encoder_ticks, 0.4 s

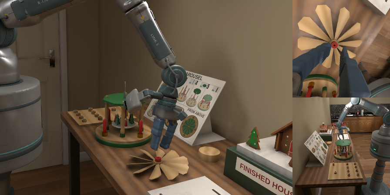R joints 43 59 88 -12 45 -118, 418 -410 67, -24 3 -97, -97 10 24, 29. Torso joints 375. Base. Camera -234 -1080 481, 64 72 -25, 75 -66 5
2538,2722,3045,1915,2555,709,29,375,0,0,2048

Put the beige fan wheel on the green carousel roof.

2538,2776,3013,1911,2539,714,29,375,0,0,2048
